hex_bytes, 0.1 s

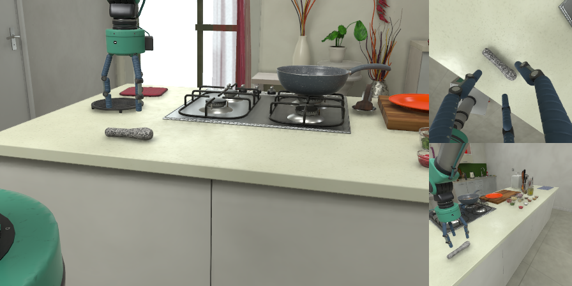R -231 263 1168, 0 100 0, 35 0 94, 90. Camera 366, 0 30 95, 100 -1 0

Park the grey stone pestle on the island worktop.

7FF8007E58008008004BF
